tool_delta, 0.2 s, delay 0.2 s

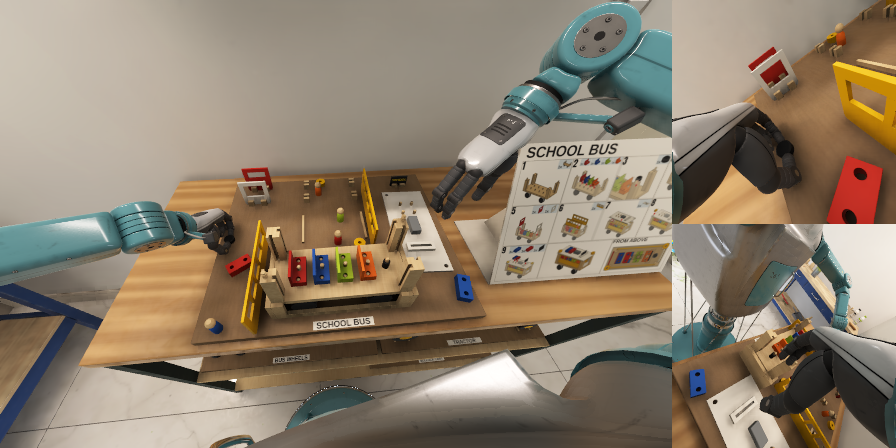R 214 268 275, 0 100 -1, -89 -1 -45, 65, tips 15 7 124, 24 87 125, 7 87 125. L -270 469 334, 17 99 1, 8 0 -100, 10, tips 18 -29 106, 18 -64 108, 6 -43 66. Base. Head -16 50. Camera 482, 0 77 64, 100 0 0

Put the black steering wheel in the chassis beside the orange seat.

R500500500500500500501t500500500i500500500m500500500 L515502450500500500497t499499499i501504499m500499498 B500500500 E501500
